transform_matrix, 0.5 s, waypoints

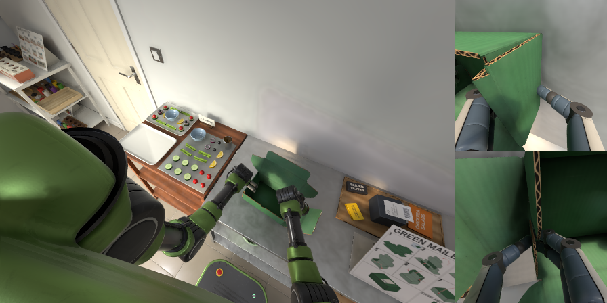R 547 -83 902, 35 6 -93, 9 99 10, 0, tips 0 -5 144, 12 9 146, -12 9 146. L 552 148 890, 25 -42 -87, 25 90 -36, 23, tips 0 17 143, 12 -25 146, -12 -22 146. Base. Head 29 53. Camera 98 37 1813, 52 29 -80, 49 -87 0
right matrix: -0.932 0.091 0.352 0.547 0.121 0.991 0.064 -0.083 -0.343 0.102 -0.934 0.902; gripper: 0.000; thumb: 0.000 -0.005 0.144; index: 0.012 0.009 0.146; middle: -0.012 0.009 0.146
left matrix: -0.934 0.254 0.253 0.552 0.130 0.898 -0.420 0.148 -0.334 -0.359 -0.872 0.890; gripper: 0.023; thumb: 0.000 0.017 0.143; index: 0.012 -0.025 0.146; middle: -0.012 -0.022 0.146
base: 0.000 0.000 0.000
head: 0.513 0.928

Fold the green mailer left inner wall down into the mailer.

right matrix: -0.932 0.094 0.350 0.547 0.123 0.991 0.061 -0.084 -0.341 0.100 -0.935 0.900; thumb: 0.000 0.022 0.128; index: 0.012 -0.016 0.133; middle: -0.012 -0.014 0.134
left matrix: -0.925 0.282 0.256 0.552 0.128 0.862 -0.490 0.152 -0.359 -0.420 -0.833 0.891; gripper: 0.003; thumb: 0.000 0.005 0.139; index: 0.012 -0.008 0.141; middle: -0.012 -0.004 0.140
